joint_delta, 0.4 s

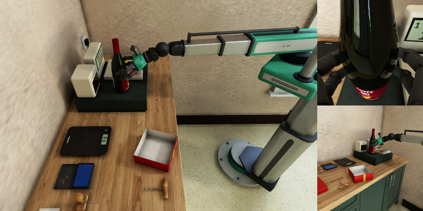R joints -52 129 169 0 -25 90, 661 793 223, 55 72 -43, 79 -61 0, 72, tips 18 -45 146, 18 43 146, -18 44 146, -18 -45 146. Torso joints 910. Camera -72 1272 811, 49 -52 -70, -72 -69 1

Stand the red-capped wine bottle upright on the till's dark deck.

R500500500499497501471t500507500i500490500m500490500r500511500
